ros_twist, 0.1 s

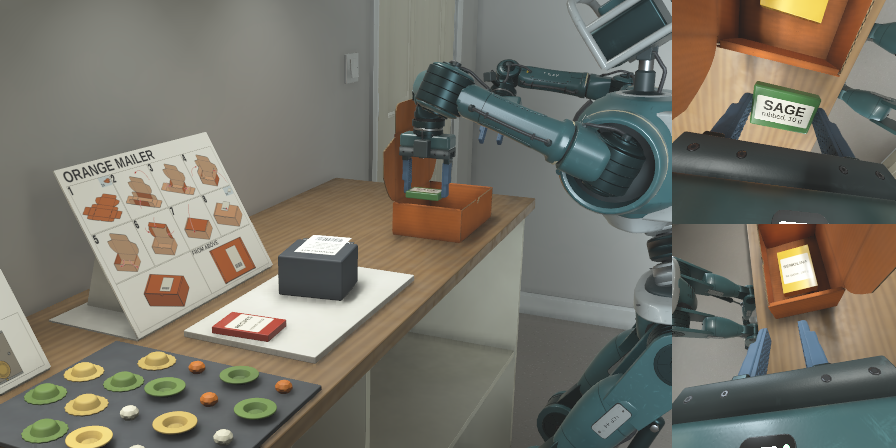R 418 -364 177, 0 71 -71, 100 0 -1, 35. L 452 25 125, 0 1 -100, -100 1 0, 74. Base. Camera -137 1731 548, 41 -87 -27, -90 -43 0

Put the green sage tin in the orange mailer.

right_twist: {linear: {x: 0.000, y: 0.000, z: 0.000}, angular: {x: 0.00, y: 0.00, z: 0.00}}
right_gripper: {position: 0.035}
left_twist: {linear: {x: 0.012, y: -0.232, z: 0.000}, angular: {x: 0.00, y: 0.00, z: 0.00}}
left_gripper: {position: 0.064}
cmd_vel: {linear: {x: 0.000, y: 0.000}, angular: {z: 0.00}}
